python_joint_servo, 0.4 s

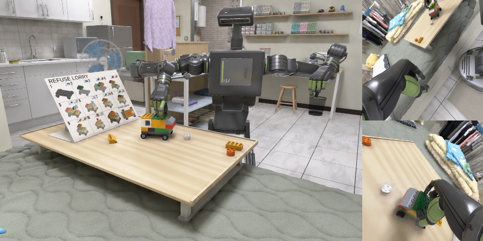R joints 51 81 -48 130 58 -73 53, 418 -328 212, 0 -2 -100, 100 -6 1, 33, tips 16 14 112, 16 78 111, 6 45 63, -10 43 56, -22 41 51. L joints 115 117 -87 133 117 -84 -28, 235 358 287, -1 0 -100, -65 76 1, 8, tips 15 -31 125, 15 -63 125, 6 -44 75, -10 -40 66, -22 -39 59. Torso joints 305. Base. Camera 1512 -102 529, -95 -13 -29, -13 99 0
right.servo_j([0.894, 1.415, -0.841, 2.266, 1.015, -1.277, 0.917])
right.gripper.move(0.033)
right.move_thumb(0.016, 0.014, 0.112)
right.move_index(0.016, 0.078, 0.111)
right.move_middle(0.006, 0.045, 0.063)
right.move_ring(-0.010, 0.043, 0.056)
right.move_little(-0.022, 0.041, 0.051)
left.servo_j([2.004, 2.037, -1.527, 2.330, 2.050, -1.460, -0.480])
left.gripper.move(0.008)
left.move_thumb(0.015, -0.031, 0.125)
left.move_index(0.015, -0.063, 0.125)
left.move_middle(0.006, -0.044, 0.075)
left.move_ring(-0.010, -0.040, 0.066)
left.move_little(-0.022, -0.039, 0.059)
torso.move(0.305)
base.move(0.000, 0.000, 0.000)

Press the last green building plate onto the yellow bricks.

right.servo_j([0.873, 1.419, -0.854, 2.270, 0.990, -1.257, 0.930])
right.gripper.move(0.017)
right.move_thumb(0.018, 0.032, 0.107)
right.move_index(0.018, 0.062, 0.106)
right.move_middle(0.006, 0.045, 0.062)
right.move_little(-0.021, 0.041, 0.051)
left.servo_j([2.004, 2.035, -1.526, 2.330, 2.050, -1.460, -0.478])
left.move_thumb(0.015, -0.030, 0.125)
left.move_index(0.016, -0.063, 0.125)
left.move_little(-0.021, -0.039, 0.058)
